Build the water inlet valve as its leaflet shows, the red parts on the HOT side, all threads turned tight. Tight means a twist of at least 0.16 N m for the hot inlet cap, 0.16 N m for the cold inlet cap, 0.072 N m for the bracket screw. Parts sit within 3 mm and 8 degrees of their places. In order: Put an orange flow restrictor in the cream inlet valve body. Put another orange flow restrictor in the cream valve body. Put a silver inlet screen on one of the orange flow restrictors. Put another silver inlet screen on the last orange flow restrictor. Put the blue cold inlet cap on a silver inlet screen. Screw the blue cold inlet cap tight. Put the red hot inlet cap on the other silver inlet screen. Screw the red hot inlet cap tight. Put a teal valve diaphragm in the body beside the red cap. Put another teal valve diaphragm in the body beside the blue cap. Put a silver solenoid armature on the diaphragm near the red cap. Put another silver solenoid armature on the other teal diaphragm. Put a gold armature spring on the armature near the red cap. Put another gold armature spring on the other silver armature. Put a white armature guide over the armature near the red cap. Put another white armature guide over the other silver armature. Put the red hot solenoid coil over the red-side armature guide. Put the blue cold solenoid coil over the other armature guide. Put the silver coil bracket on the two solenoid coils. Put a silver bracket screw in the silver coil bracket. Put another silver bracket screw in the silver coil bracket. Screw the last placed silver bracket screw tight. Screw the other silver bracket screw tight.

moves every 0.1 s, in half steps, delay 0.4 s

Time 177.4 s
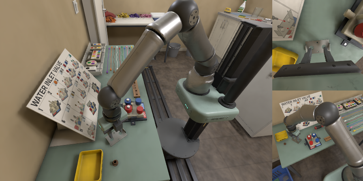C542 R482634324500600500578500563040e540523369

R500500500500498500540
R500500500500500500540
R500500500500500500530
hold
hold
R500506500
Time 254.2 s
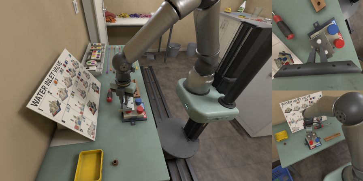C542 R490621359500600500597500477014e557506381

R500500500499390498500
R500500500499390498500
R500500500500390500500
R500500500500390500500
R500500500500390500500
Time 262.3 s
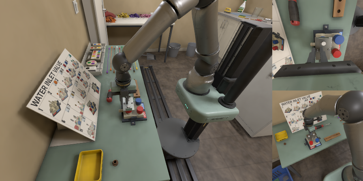C542 R490621359500600500596500529014e556506383

R500500500500390500500e487502531
R500500500500390500500
R500500500500392500500
R502500499500392500500
R500500500500390500500
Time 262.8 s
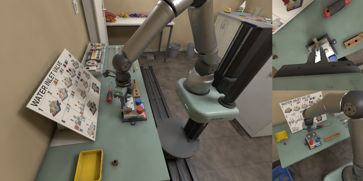C542 R490621359500600500523500597014e554506390

R500500500502390499500
R500500500502390499500
R500500500500392500500
R500502500500392500500
R500502500500390500500
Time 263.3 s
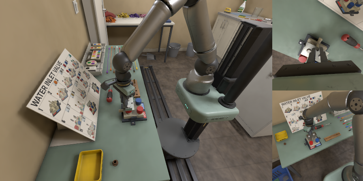C542 R490621359500600500427500568014e551507398

R498500501500390500500
R501500502500390500500e482514538
R500500500500392500500
R500500500500392500500
R499500498500390500500
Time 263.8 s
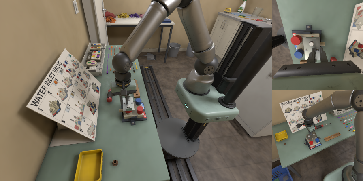C542 R490621359500600500405500470014e547509405

R500500500499390498500
R500500500499390498500
R500500500500392500500
R500500500500398500500
R500500500500436500500
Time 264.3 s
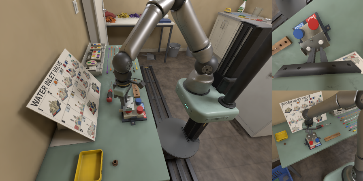C542 R490621359500600500479500402014e542514415

hold
hold
hold
R500502500500500500486
hold
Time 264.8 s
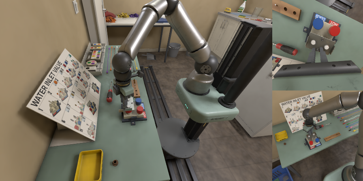C542 R489621359500600500556500417014e537520423

hold
hold
R501500502500508500500
R501500502500548500500
R501500502500588500500
R501500502500606500500
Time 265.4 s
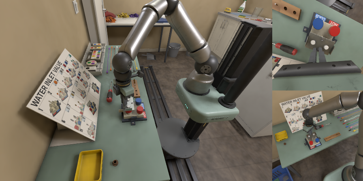C542 R490621359500600500556500417007e537520423

R501500502502610499500
R500500500502612499500
R500500500500612500500e516484469
R500500500500610500500
R500500500500608500500
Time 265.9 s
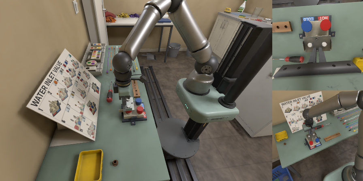C542 R490621359500600500504500400007e540515418

R500500500500610500500
R500500500500610500500
R500500500500610500500
R500500500502608499500
R500500500502608499500
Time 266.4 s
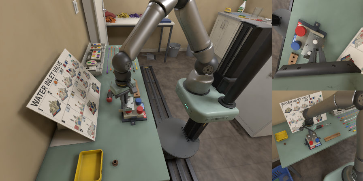C542 R490621359500600500415500447007e545511409

R500500500500610500500
R500500500501610502500
R500500500500610500500
R500500500500608500500
R500500500500608500500
